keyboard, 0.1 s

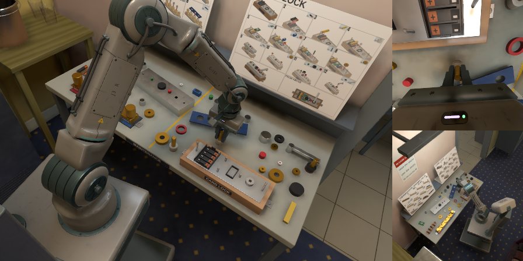R 165 710 607, 0 100 0, -84 0 55, 16. Base. Camera 745, 8 75 66, 99 -11 0

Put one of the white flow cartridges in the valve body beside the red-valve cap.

> x16
